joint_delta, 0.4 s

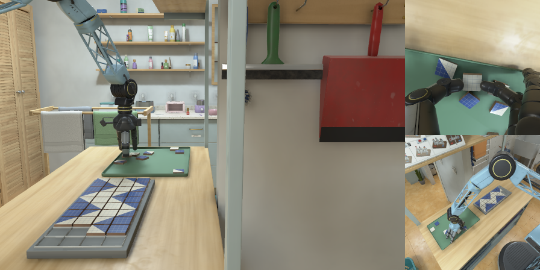R joints -31 61 20 88 -29 35 -39, 579 526 27, 0 2 -100, -26 97 2, 32, tips 0 -30 158, 30 111 167, 0 25 160, -30 109 169. Torso joints 665. Camera 1041 -839 364, -10 98 -18, 99 10 0

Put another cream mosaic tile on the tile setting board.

R532453493558517479525485t500503499i500494503m500496498r500496502
